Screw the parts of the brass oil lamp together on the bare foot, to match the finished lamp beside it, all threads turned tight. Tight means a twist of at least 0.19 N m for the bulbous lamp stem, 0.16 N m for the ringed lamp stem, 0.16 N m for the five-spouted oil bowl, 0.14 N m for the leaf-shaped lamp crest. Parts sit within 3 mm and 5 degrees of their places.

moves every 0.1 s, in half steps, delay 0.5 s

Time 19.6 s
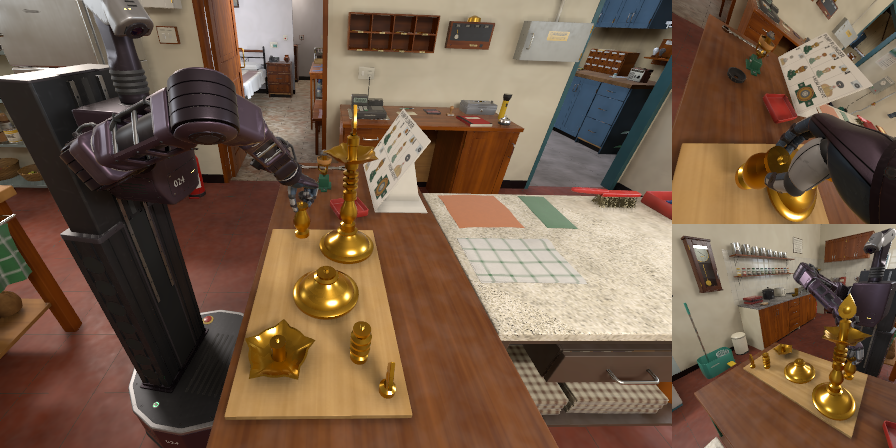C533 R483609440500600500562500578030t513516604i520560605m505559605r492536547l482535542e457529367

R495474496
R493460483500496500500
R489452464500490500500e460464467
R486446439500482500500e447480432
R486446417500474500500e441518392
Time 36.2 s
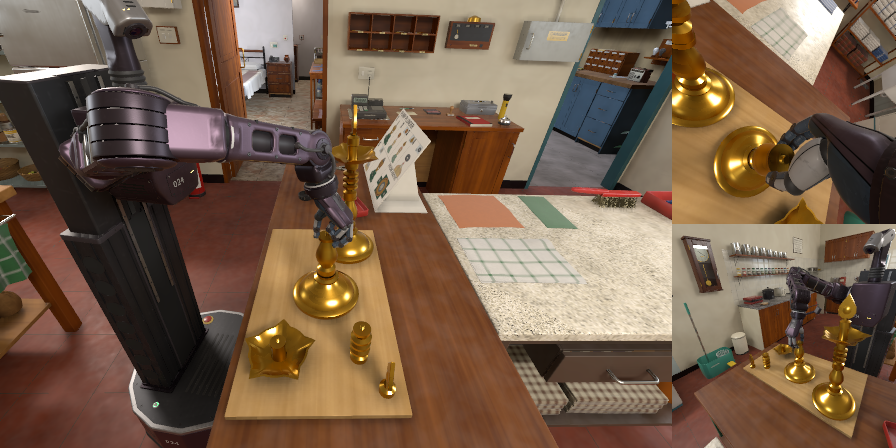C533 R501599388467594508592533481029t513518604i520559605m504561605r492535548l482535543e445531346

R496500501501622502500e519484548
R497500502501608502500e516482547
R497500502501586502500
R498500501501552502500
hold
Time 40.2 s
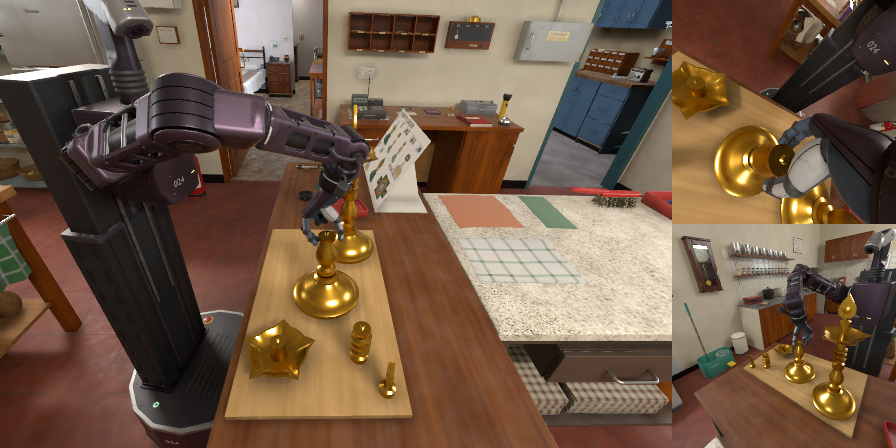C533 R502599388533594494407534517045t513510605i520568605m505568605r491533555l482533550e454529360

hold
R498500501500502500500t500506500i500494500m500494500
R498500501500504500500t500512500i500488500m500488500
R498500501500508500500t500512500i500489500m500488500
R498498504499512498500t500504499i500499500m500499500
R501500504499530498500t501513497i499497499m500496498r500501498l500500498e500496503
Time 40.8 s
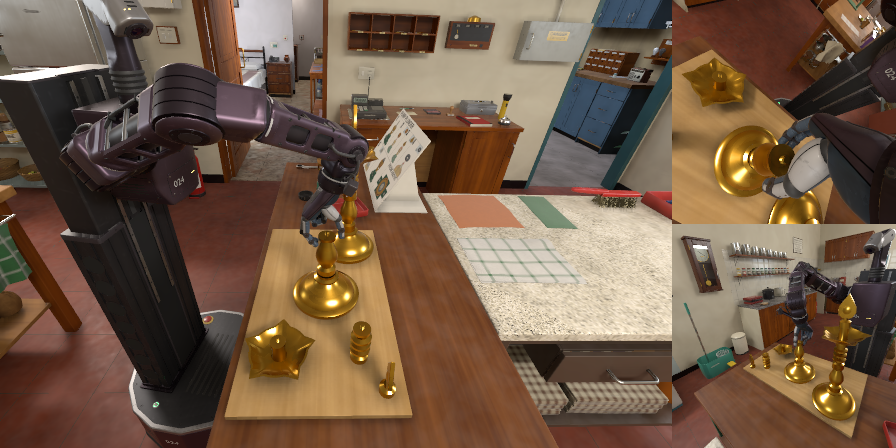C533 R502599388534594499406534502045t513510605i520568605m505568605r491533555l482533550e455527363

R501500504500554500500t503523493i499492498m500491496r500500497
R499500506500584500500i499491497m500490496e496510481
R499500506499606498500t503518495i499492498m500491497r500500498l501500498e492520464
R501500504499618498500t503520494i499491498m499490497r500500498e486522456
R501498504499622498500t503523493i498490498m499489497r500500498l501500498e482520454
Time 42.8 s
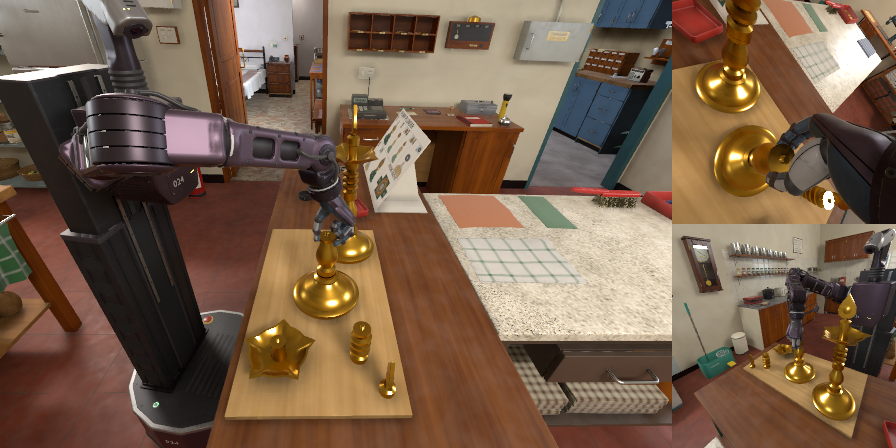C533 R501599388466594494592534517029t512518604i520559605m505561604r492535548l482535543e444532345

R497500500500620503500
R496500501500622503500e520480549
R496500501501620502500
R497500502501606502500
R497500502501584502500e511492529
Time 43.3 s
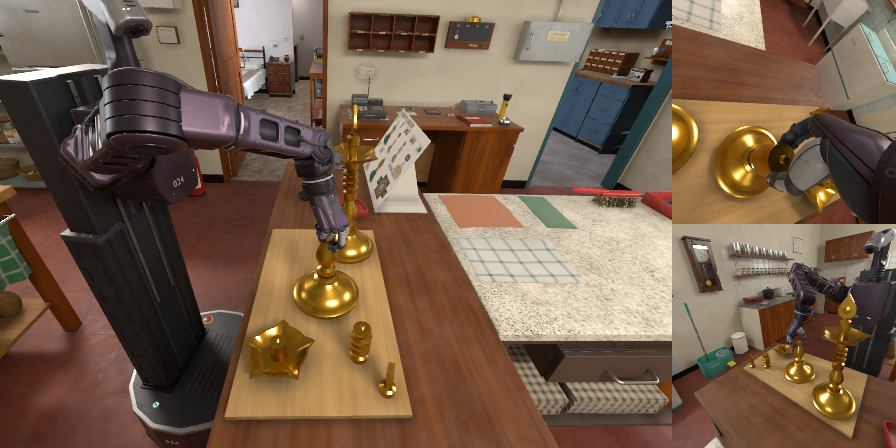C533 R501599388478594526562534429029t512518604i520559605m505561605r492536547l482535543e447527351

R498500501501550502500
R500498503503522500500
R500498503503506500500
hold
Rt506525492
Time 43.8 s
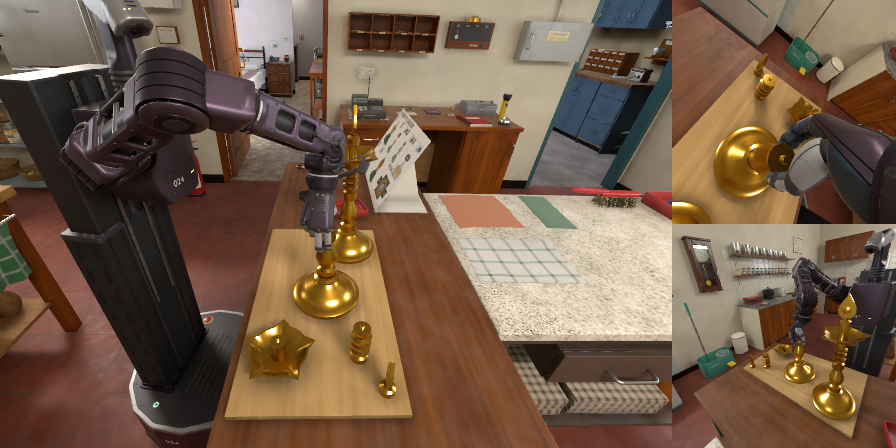C533 R501599388508594532478533408029t511518604i520559605m505561605r492536547l482535543e451523361

R500500500502498499500t503513497i499495499m500494498
R500500500502494499500t499500500i500499500m500499500
R501500502502480499500t499498500i500502500m500502500
R501498502503458500500t499496500i500504500m500505500
R501498502501430502500t500493499i500509500m500509500r500500501l500500501
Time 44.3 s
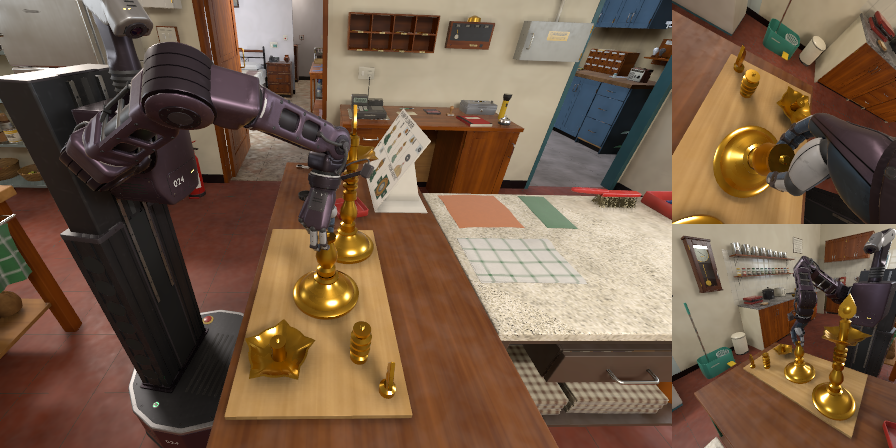C533 R501599388513594531464533413029t512518604i520559605m505561605r492536547l482535543e452522364

R501498502500404500500t501493500m500505501r500499505l501498502e486500473
R502500503500388500500t501496500i500504500r500499504l500499503
R503498505502382499500t501500500l501498504e481508462
R502500506500380500500i500500501r500498503l500499505
R502498506500380500500r500498503e482534447
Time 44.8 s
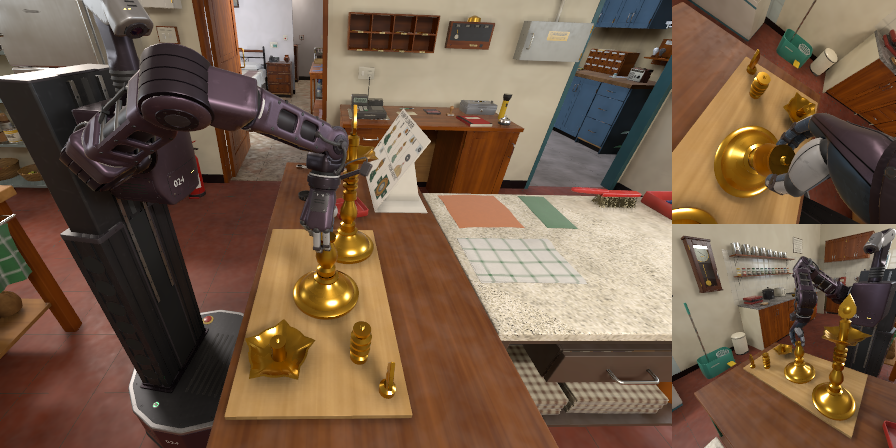C533 R502599388504594534488534407039t511513604i520563605m505566605r492536547l481535543e451522362

R499500506500380500500
R501500504501382502500r500500502
R499500506500380500500
R497498507500380500500r500501501e492534471
R497498507502380499500r500501501
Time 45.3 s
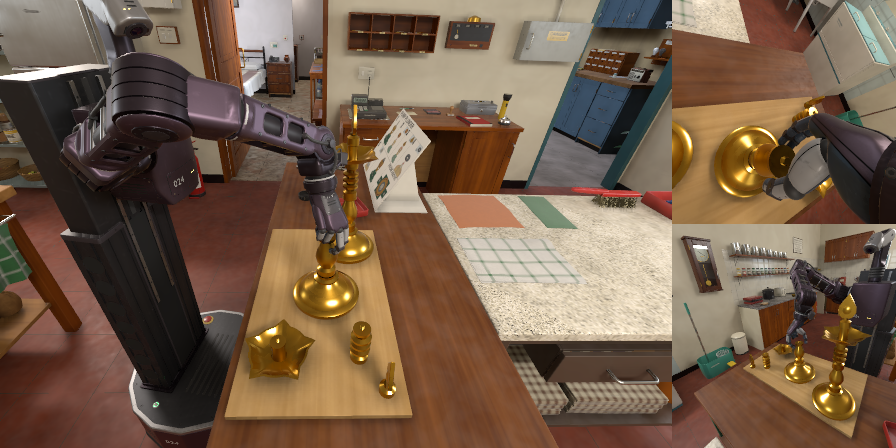C533 R502599388476594524565534432045t512510604i520568605m505568606r492533552l482532548e448524355

R497498507502380499500
R496500505500380500500e510536493
R495500503500380500500e514528502
R495500503500380500500e516522509
R493500505500378500500
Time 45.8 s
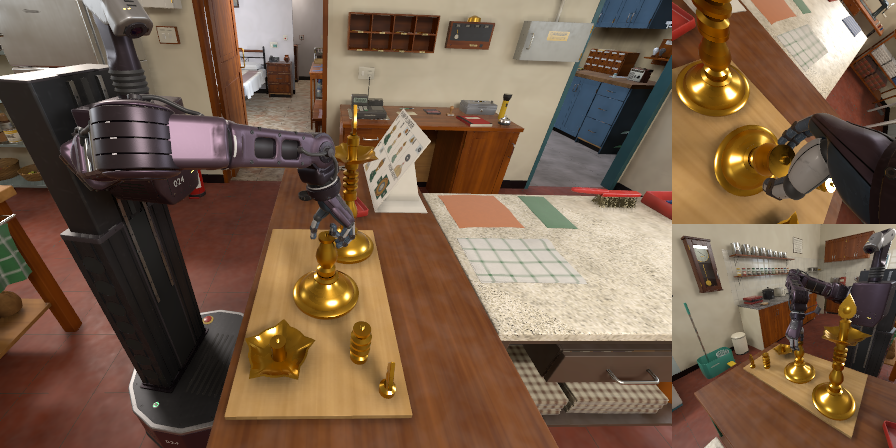C533 R501599388466594492592535520045t513510604i520568606m505568606r492533555l482533550e445533344

R493500505500378500500e523502526
R494500502500378500500e524476537
R496498501500378500500e521456547
R496496501500380500500e521462547
R496498501500380500500e518470543
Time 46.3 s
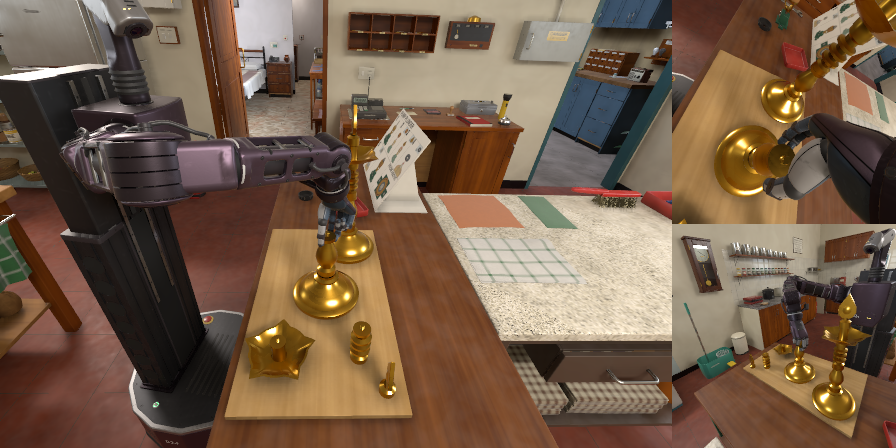C533 R502599388489594468531534589045t513510604i520568606m505568606r492534555l482533550e447541343

R496498498500382500500e514466544
R496500498500388500500e509456548
R497498500500402500500e505458545
R498498501500430500500e502472530
R498498501499464498500
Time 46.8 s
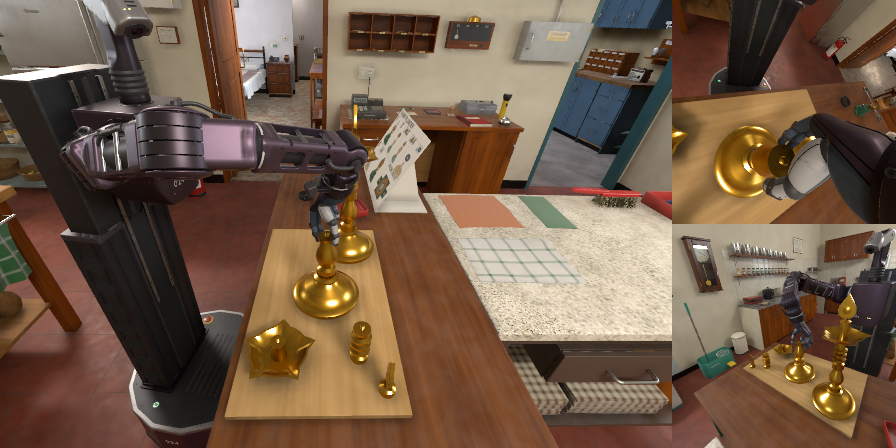C533 R502599388522594474439534572045t513510604i520568606m505568606r492534555l482533550e453537352

hold
hold
hold
R500500503500502500500t500507501i500494500m501493500
R498500501500504500500t500513501i500488500m501487500
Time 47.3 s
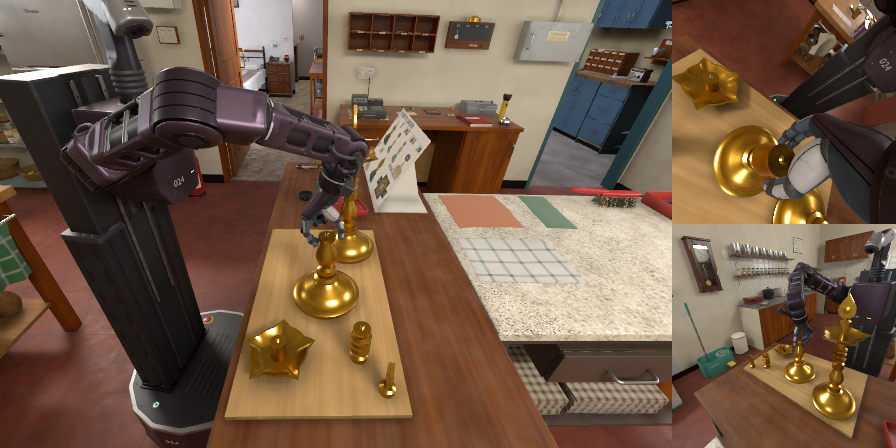C533 R502599388534594498406534507045t513510604i520568606m505568606r492534555l482533550e455528362

R498498501500506500500t500512500
R498498501500512500500t500505499i499497499m500497499
R500500503500532500500t501508498i499499499m499496497r500500498l501500499
R501500504500556500500t502509498i499498499m499495497l501501498
R500498507499584498500t503514497i499493499m499490497r500500497
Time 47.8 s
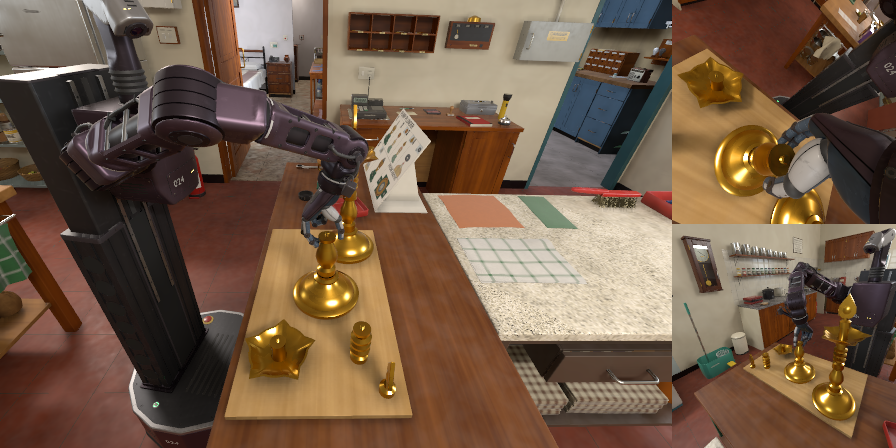C533 R502599388534594498406534506034t513516605i520562606m506563606r492534555l482533550e455528362

R500498507499606498500t503515497i499492499l500500498e491514470
R502498506499616498500t502516497i499491499m500489498r500500498l500500498e487524458
R502500503500620500500t502517496i499492498r500500498e482524454
R502500503499620498500t502519496i499491498m500489497r500500498l500500498e479518456
R502500503499620498500t502520495m500488497r500500498e477516457
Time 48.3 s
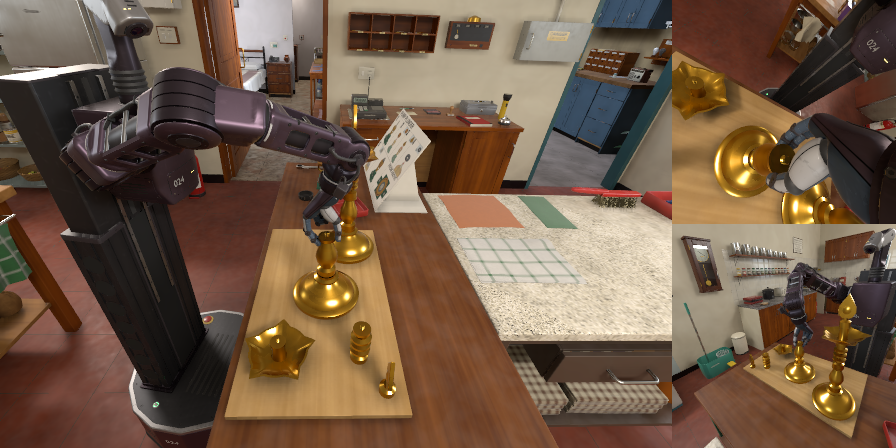C533 R502599388532594489411534531031t512517605i520560605m505562605r492534554l482533548e454528361

R504500502499620498500t503521494i499491498m500488496l500501498e476516458
R503500500499620498500t503523494m499487496r500501499
R503500500497620500500t503522494r499501499e478492479
R503500500498620501500t503524493i498490498m499486496r499501499l500501499e481492484
R502500499498620501500t503523494m500487496r500501498e485498486
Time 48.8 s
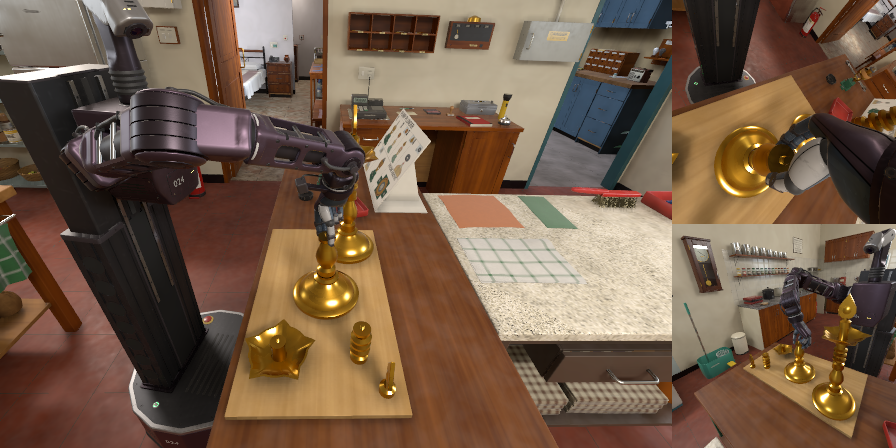C533 R502599388508594467477534591030t512517605i520559605m505561606r492534551l482533546e451532353

R500500497498622501500t503522494i499492498e490494492
R500500497498620501500t503523493i499491497r500501499e497488502
R499500498498620501500t504523493e502490506
R499500498498622501500t504522494
R499500498498622501500t504523494r500501499
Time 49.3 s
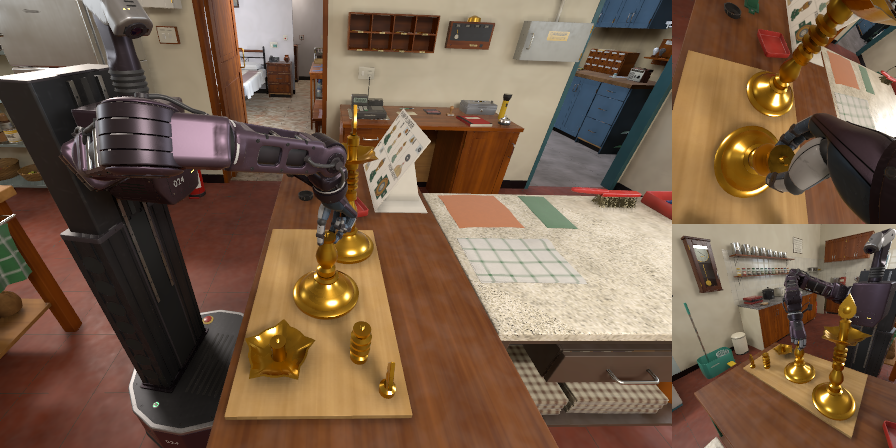C533 R502599388476594476566534567030t512517605i520558606m505561606r491535549l482535544e446533346

R497500500498622501500t504526492i498490497m499485495
R496500501500622503500t503523493i498491498m499487496e517474542
R496500501501620502500t504526492i498490498m499486495e518472546
R496500501501620502500t504528490i498488497m500484494
R494500502501622502500t504526492i499490497m500486495e520486542
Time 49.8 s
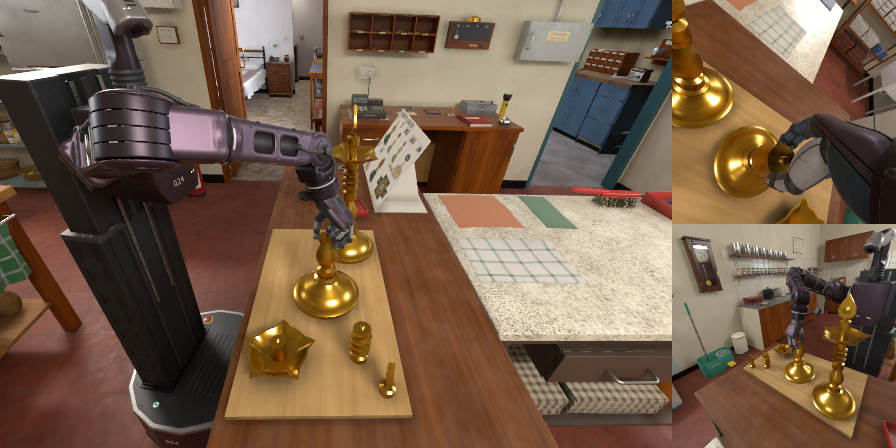C533 R502599388467594508592534479030t512517605i520558605m506561606r492536547l482535543e445531346

R494500502501618502500t504528491i499488497m500484495
R495500503501604502500t504529490m500483494e514482544
R495500503501582502500t504527491i498489497m500485495
R498500504500548500500t505529490i498488497m499484494
R500500503503520500500t504522494i498492498m499487496l500500499
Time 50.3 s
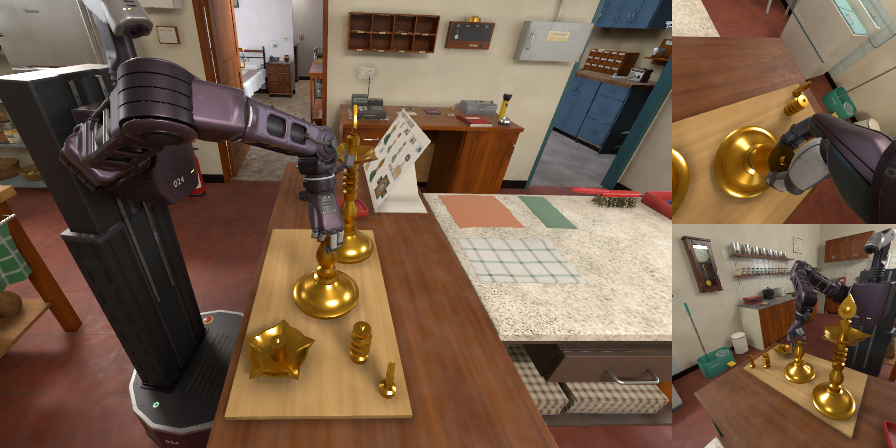C533 R501600388493594533520534408029t512518605i520558605m505561606r492536547l482535543e450524357

Ri498491498m499486496
Rt504525492i498489497m500485495
Rt504528491i498488497m500484494
R500500503502498499500t502515497i499494499m500492498
R500500503502494499500t499500500i501500500m499500500
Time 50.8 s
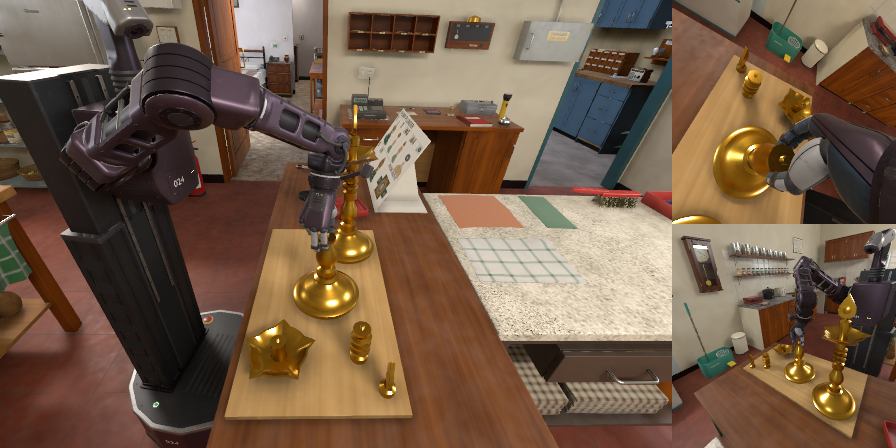C533 R501600388512594530465533412029t512518605i520558605m505561606r492536547l482535543e452522364

R501500502502480499500t500498500i500502500m500502500
R501500502502458499500t500496500i500504500m500505500e492496489
R501500502502430499500t500491500i499509500m500510500r500500501l500500501
R501498502502404499500t500493500i500509500m500506500r500497503l500499503
R501498502500388500500t500497500i500505500m500502500r500499504l501498505e482506464
R502498503500384500500r500499506l500499503
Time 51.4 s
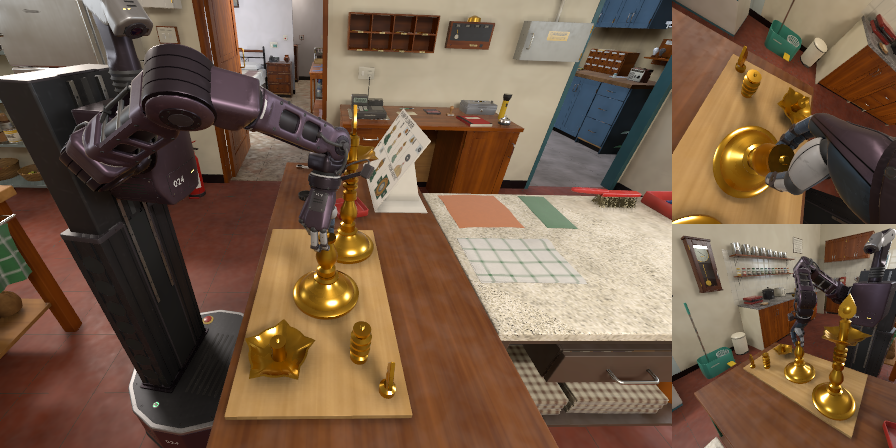C533 R501600388512594531466533412031t512517605i520559605m505561606r492536547l482535542e452522364

R502498506500382500500t501502500r500499505l501498503
R502500506500382500500m500499500r500499504l501499502
R502500506500382500500l501499502
R499500506500382500500
R499498506500382500500r500500501l500500501
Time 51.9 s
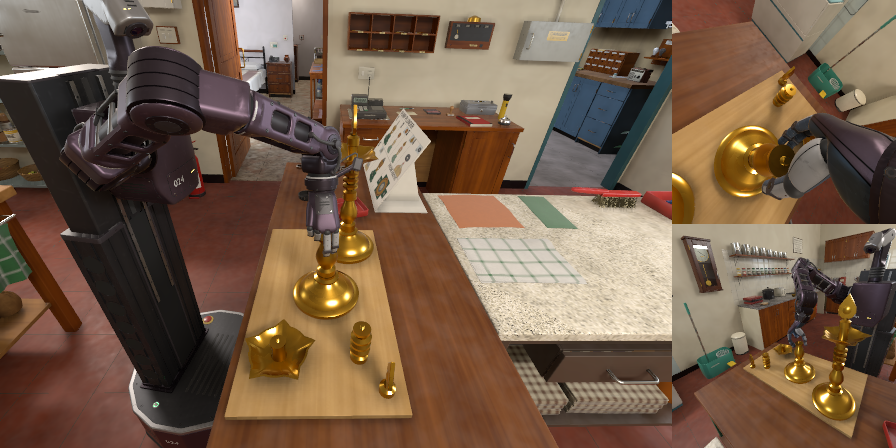C533 R502600388491594533524534409047t512509605i520568605m505569606r492534549l482534545e449523358

R497498507500380500500
R497500507501382502500
R497500507500382500500l500501501
R496500505500380500500e509536491
R495500503500380500500e513528501
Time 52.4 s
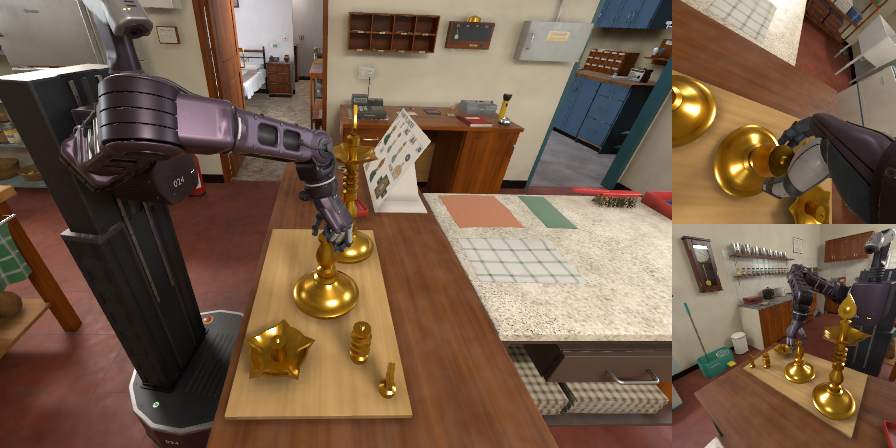C533 R502600388467594510590534472045t513510605i520568606m505568606r492534555l483532549e446529348

R495500503500382500500e516522509
R493500505500382500500
R493498505501382502500e522502524
R494498502501382502500e521480534
R496498501500380500500e520462542
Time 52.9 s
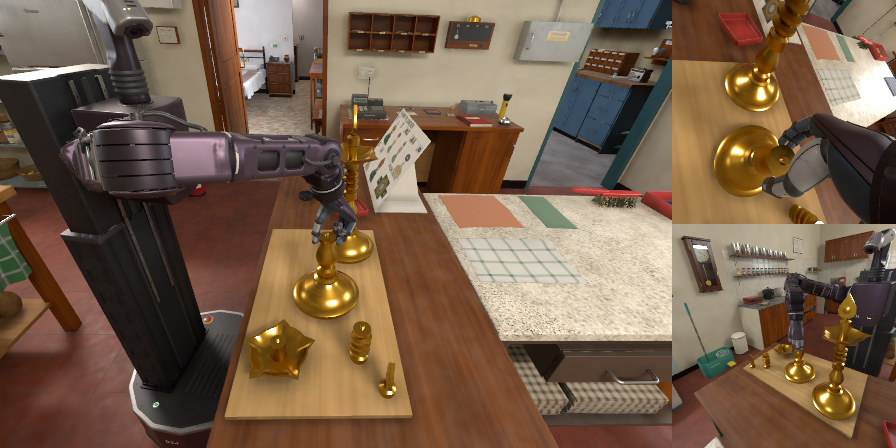C533 R501600388474594477571535561045t513511605i520568606m505568606r492534556l482533550e446539343

R496498501500380500500e517466542
R496498501500380500500e518470543
R497500500500382500500e515470543
R496500498500388500500e511458546
R497498500500404500500e505458543
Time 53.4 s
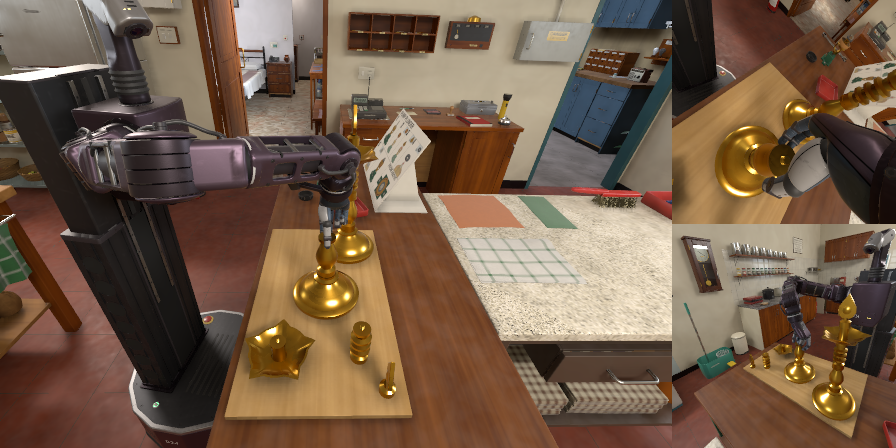C533 R501600388508594467477534591045t513511605i520568606m505568606r492534556l482533550e451539349

R497498500500430500500e502470530
R498498501500464500500
hold
hold
hold
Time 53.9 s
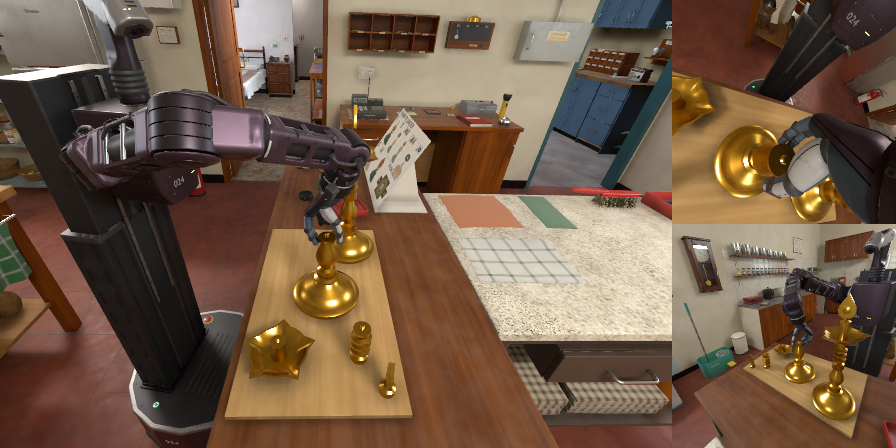C533 R502600388531594486414534538045t513511605i520568606m505568606r492534556l482533550e454532358

Rt500505500i500494500m500493500
R500498503500504500500t500511500i500488500m500487500
R500500503500508500500t500511500i500488500m500491500
R500500503499514498500t500505500i500494500m500498499
R500500503499532498500t500506498i499497499m500494497
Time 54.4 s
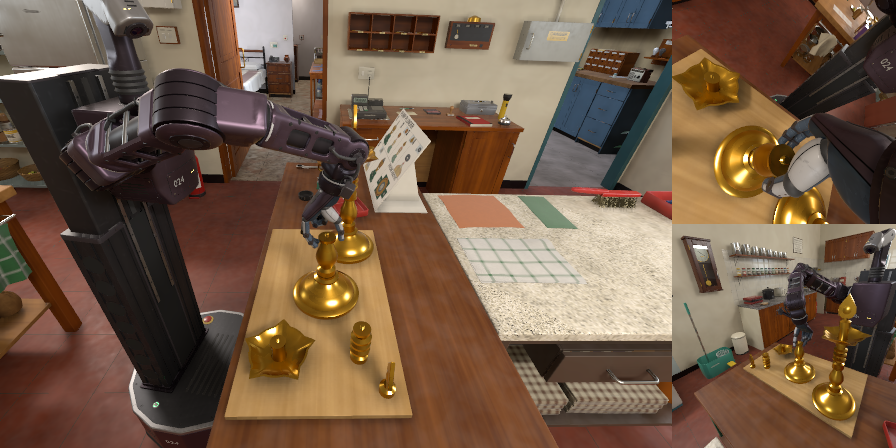C533 R502600388533594497406534509045t513511605i520568606m505568606r492534556l482533550e455529362

R501500504500554500500t502516496i499493498m500489496r500500498l500500498e496494498
R501500504500582500500t503525492i498488496m500486495e492502486
R502500506499604498500t504522494i499491497m500488496r500500497e489512471
R503500505499616498500t504524493i498489497m500486496l501500498e485526454
R502500503499618498500t504526492i498488497m499485495r500500498e483526451
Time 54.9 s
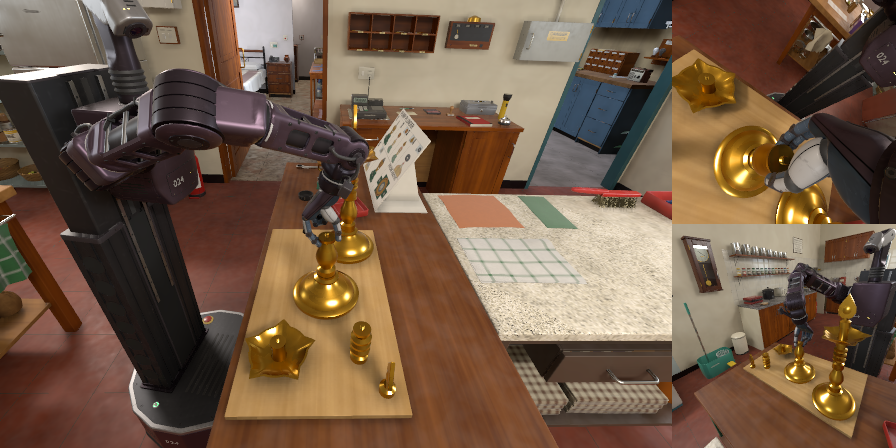C533 R501600388533594494407534516031t512516605i521559606m505561606r492534556l482533550e455529362

R502500503499618498500t504527491m499484495r500500498l501500498e479522453
R502500503499618498500r500500498l500500498e476514458
R503500500499618498500r500500498e476506466
R503500500497618500500e476498473
R503500500497620500500i498487496r500500498l500500498e479490481
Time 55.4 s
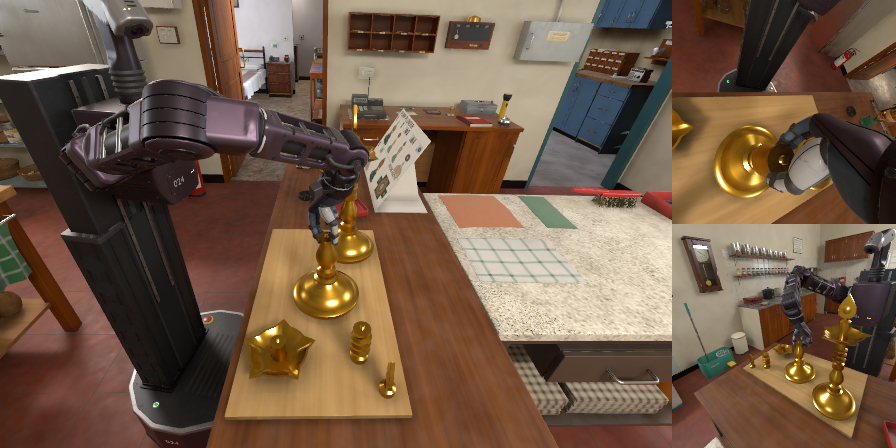C533 R502600388519594472446534577029t512518605i521558605m505561606r492534553l482533547e453531357

R502500499497620500500e481490484
R500500500498620501500e486496488
R500500500498618501500e494496495
R499500498497620502500r499501499l500501499e498494501
R499500498497618502500
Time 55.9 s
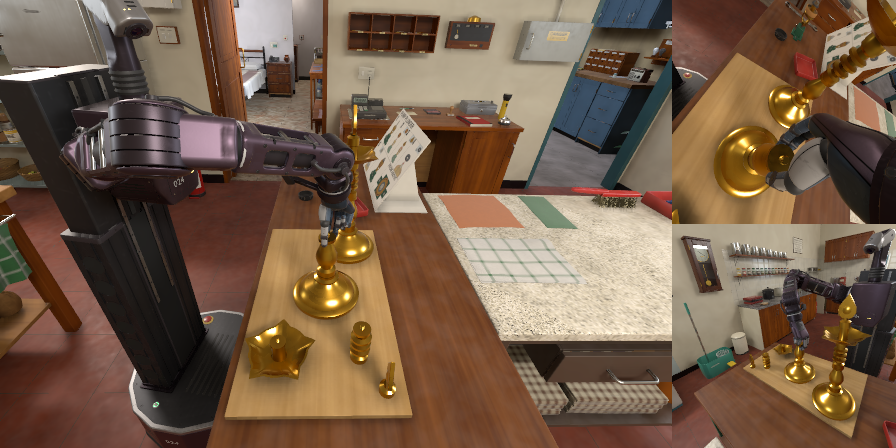C533 R502600388487594469535534587029t513518605i520558605m505561606r492533550l482533545e448534347

R497500500498618501500e508492514
R497500500500618503500
R497500500500612503500r500501499l500501500
R497500500500602503500e515474536
R496500501500586503500
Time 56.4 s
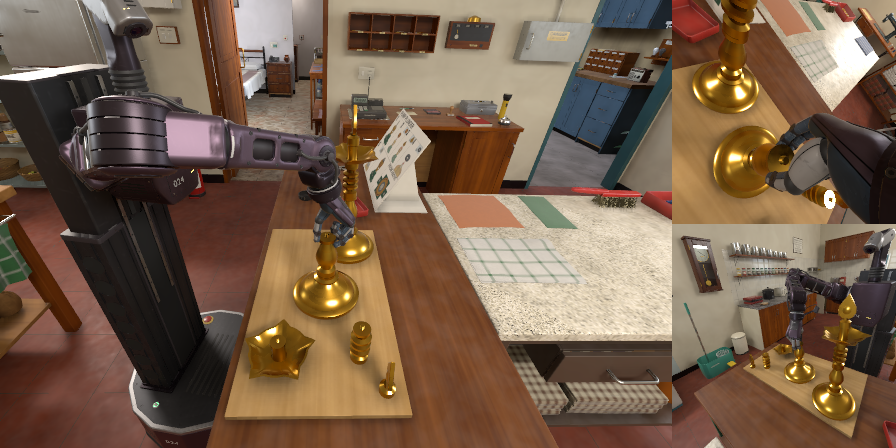C533 R502600388467594495593534516029t513518605i520558605m505560606r492534548l482534543e445532344

R497500502500570503500e511480529
R497500502501554502500
R497500502501540502500t508527491r500501500
R497500502502524503500
hold
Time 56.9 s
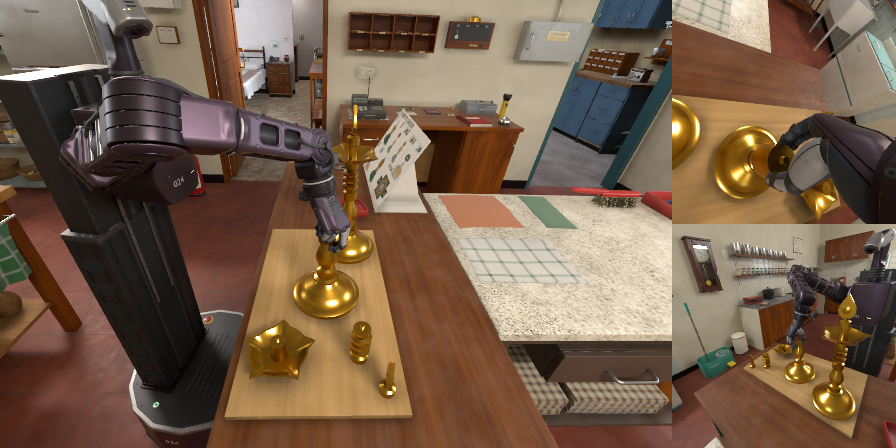C533 R502600388476594523568533435029t512517605i520558605m505560606r491535547l482535543e447529350

Rt511528491i498489497m499484494
R497500502
Rt512528491
R497500502501510502500
R497500502501524502500
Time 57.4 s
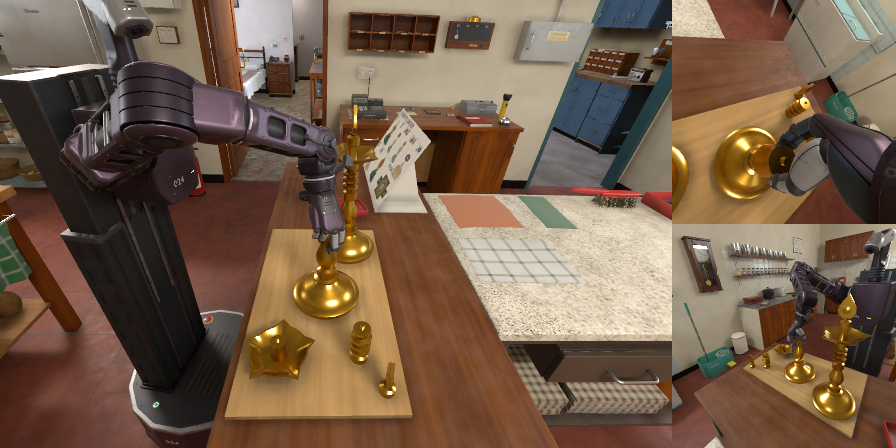C533 R502600388486594530541533415028t508518604i520557605m505561606r492536547l482535543e449526355

R497500502501534502500t513528490
R497500502502538503500
R497500502502538503500
R497500502502538503500e506496513
R497500502501532502500t515528490
R500500503503518500500
Ri497488496m499487495
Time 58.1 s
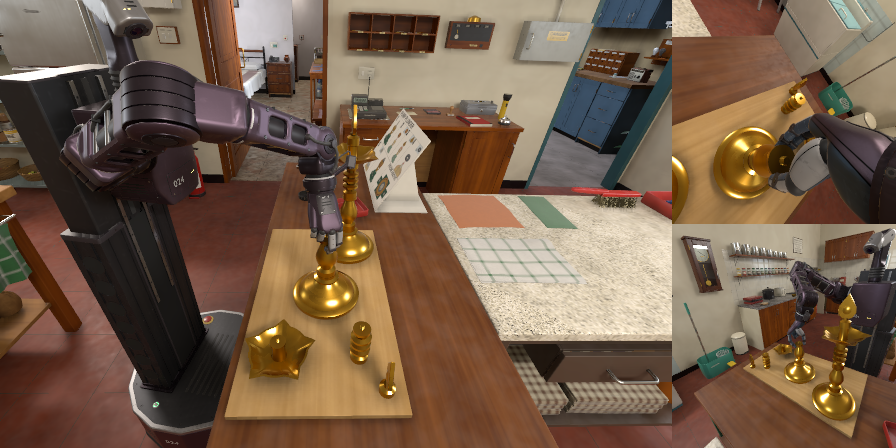C533 R502600388490594531531533411028t509518604i521557605m505561606r492536547l482535543e449526356

hold
Rt516527490m500488496
R502500503502504503500
R502502503504510502500t517528490i496486496
R502502503503518500500e502494510
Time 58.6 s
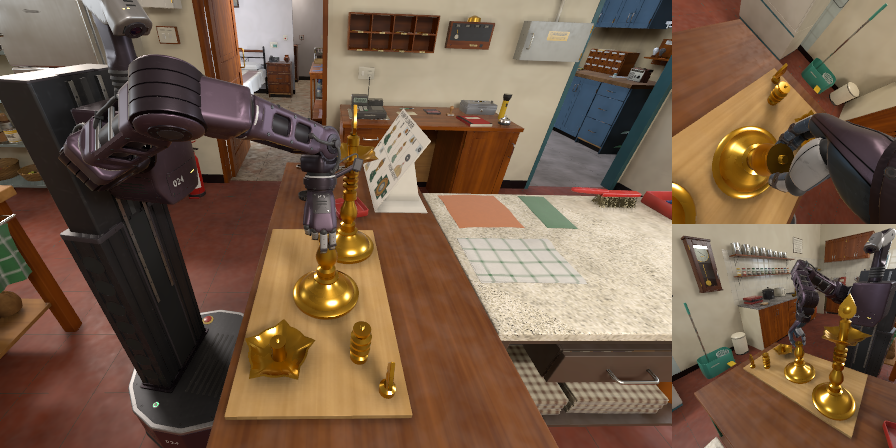C533 R501600388498595533507533406027t509518604i521557605m505559605r492536547l482535543e451525358

R502502503503524500500e501486519
R505500504503524500500
R507500503503516500500t516527490i498486496m500492498
Rt515526491
Rt515525491i498487496m500494498
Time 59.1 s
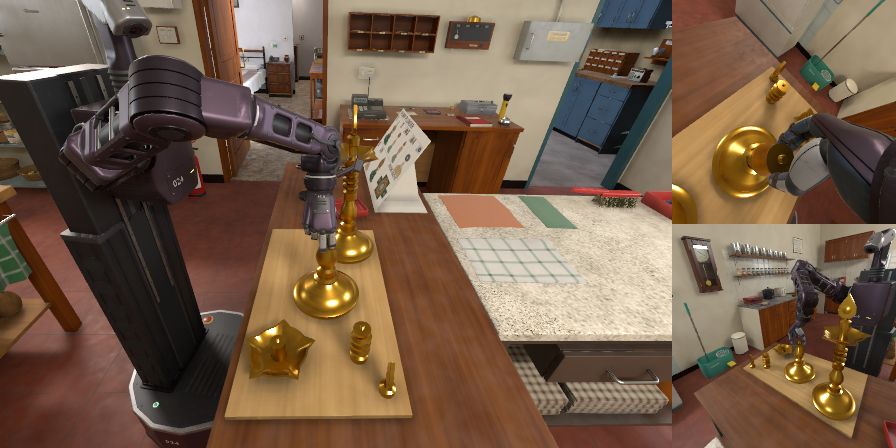C533 R501600388500594533502533406027t509518604i521558605m505558605r492536547l482535543e451524359

Rt515524492
R510502503503502500500t514523493m500495499
R510502503503496500500t508512498i498494499m500497500
R510502503503484500500t501500500i500500501m500500501
R510500503503474500500t500498500i500502500m500502500
R510500503503470500500t501496500i500504500m500505500
R508496501502472499500t502490500i500510500m501512500r500500501l500500501
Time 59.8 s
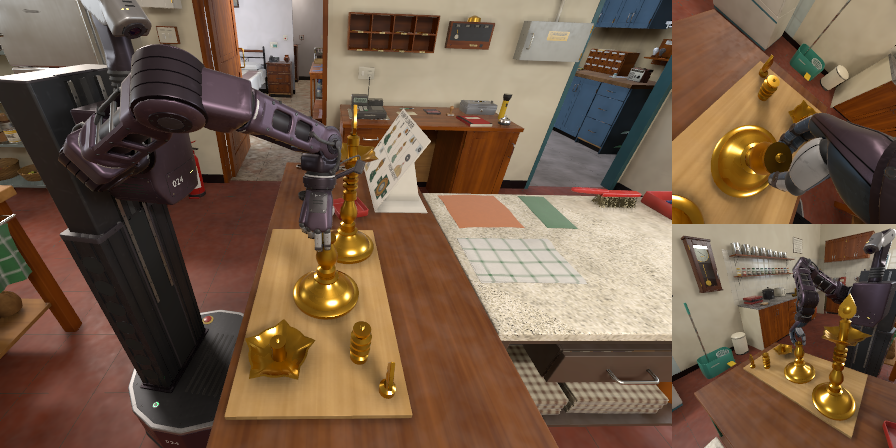C533 R500600388503594533492533406025t509519604i520558605m505556604r492536547l482535543e451522361

R505488504502478499500t503480499i500523499m501524500r500499504l500500503
R503464498500482500500t503484499i500515500m501519500r500499503l500499502
R505434489497484500500t502492500m500510500r500499505l501498504e479474495
R512430475494476499500t501500500m500501500r500500503l500499503e476474490
R518456463490462497500i500499500r500501503e479486483
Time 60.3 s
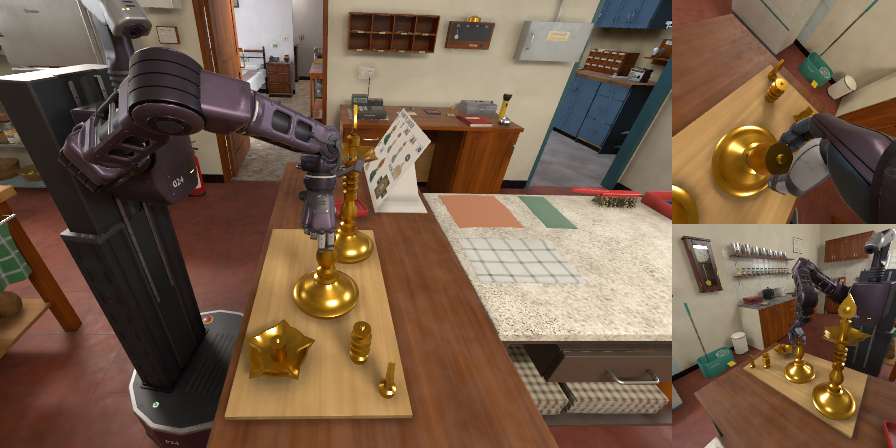C533 R501600388498594534505534406031t509516604i520561605m504558604r492536547l482535543e450523360

R523488450489446495500r500500502l500500501e482506471
R526508440485434493500l500500501e481516459
R527518434486428490500e478524452
R529524433485426489500r500499501e478540440
R529530433488426486500l501500501e473564426
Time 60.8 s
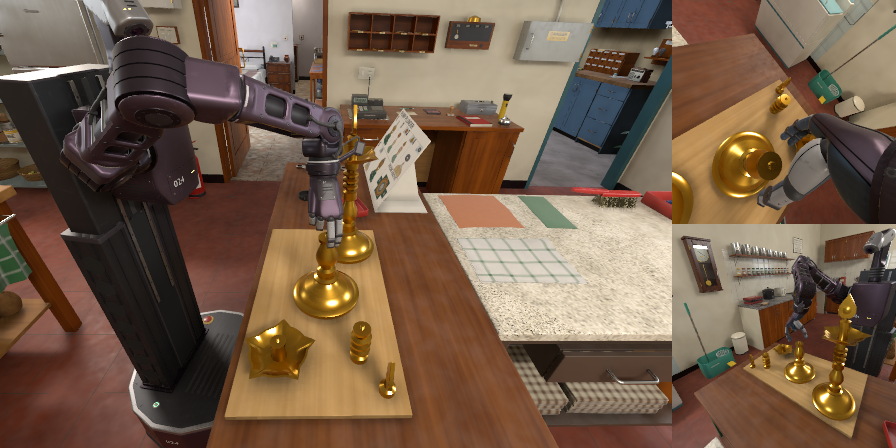C533 R503590386492595532522533408067t512499604i520579605m505579605r492535553l482533547e447519358

R529536433490426485500l501499501e470584419
R528542432493426483500e464586425
R526548433493428480500
R522550441496432481500
R517552451499438484500
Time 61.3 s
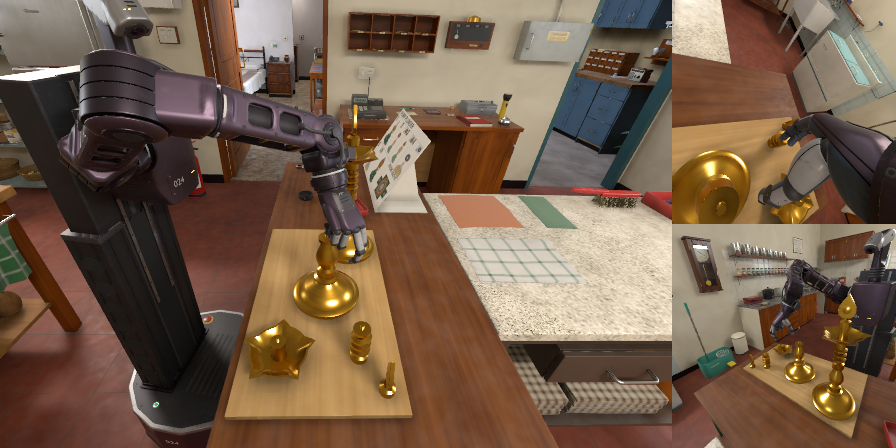C533 R509591370485598514569521430065t512500604i520578605m505579605r492534555l481534549e442524348

R512548462498450487500
R510544473499464488500
R507534485500478493500
R501526494500490497500
R500516500
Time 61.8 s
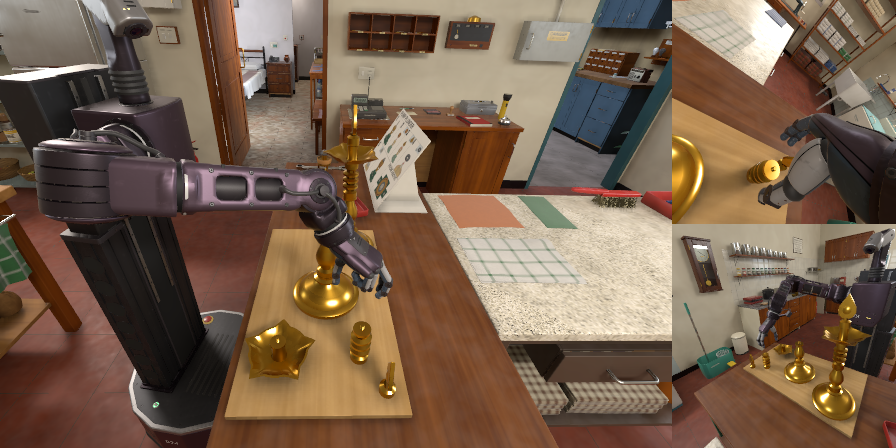C533 R517602353494600501598506483065t512500604i520578605m505579605r492534555l482533550e435542332

hold
hold
hold
R497504502t500507500i500495500m500495500
R497510502
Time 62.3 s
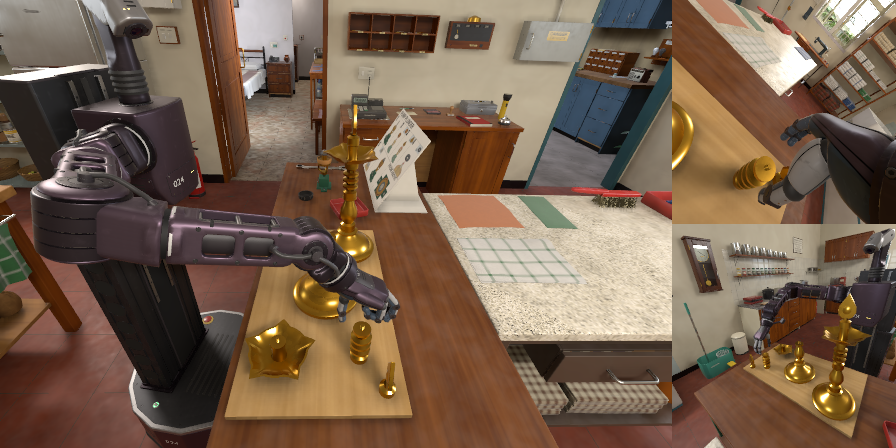C533 R519612346501600500599499511065t512500604i520578605m505579605r492534555l482533550e433551329

R497518502502500499500t500506500i500495500m500495500
R497522502t500505500i500495500m500495500
R497524502t500505500i500495500m500495500
R497524502t500505500i500495500m500495500
R500518503t500505500i500495500m500495500
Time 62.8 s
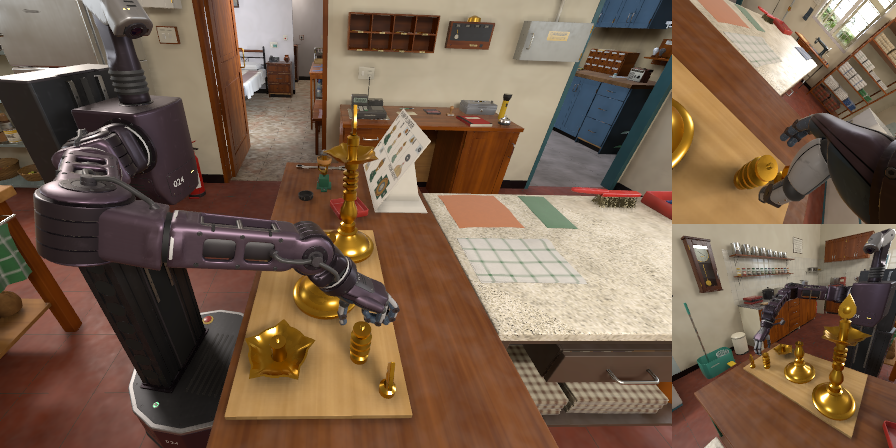C533 R519613346501600500599499511060t512503604i520575605m505576605r492534555l482533550e433552329

R500512503t500504500i500495500m500495500e501500502
Rt500504500i500495500m500495500e504498502
Rt500504500i500495500m500495500
Rt500504500i500495500m500495500
R498498501t500504500i500495500m500495500
